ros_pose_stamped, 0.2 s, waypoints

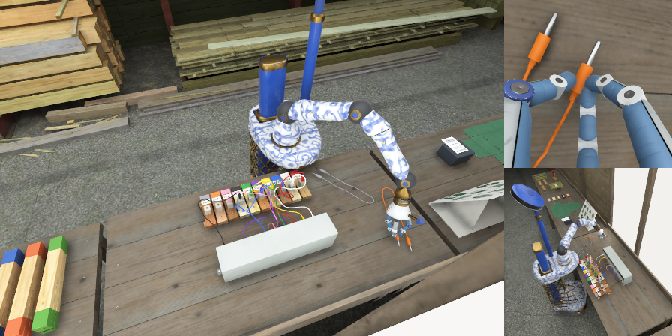R 678 251 40, 44 -14 -89, -37 -93 -3, 6, tips 0 -23 146, 8 0 147, -2 1 145. Base. Camera 962 -457 1092, -61 18 -77, 31 95 -3
pose: {position: {x: 0.6784, y: 0.2510, z: 0.0398}, orientation: {x: 0.953, y: -0.190, z: 0.235, w: 0.029}}
gripper: {position: 0.0059}
thumb: {thumb_x: 0.0000, thumb_y: -0.0230, thumb_z: 0.1457}
index: {index_x: 0.0075, index_y: 0.0003, index_z: 0.1473}
middle: {middle_x: -0.0022, middle_y: 0.0006, middle_z: 0.1451}
base: {forward: 0.0000, left: 0.0000, turn_left: 0.000}

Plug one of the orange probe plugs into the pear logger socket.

pose: {position: {x: 0.6535, y: 0.2237, z: 0.0876}, orientation: {x: 0.967, y: -0.175, z: 0.181, w: 0.030}}
gripper: {position: 0.0171}
thumb: {thumb_x: 0.0000, thumb_y: -0.0054, thumb_z: 0.1374}
index: {index_x: -0.0193, index_y: -0.0110, index_z: 0.1279}
middle: {middle_x: 0.0187, middle_y: -0.0110, middle_z: 0.1287}
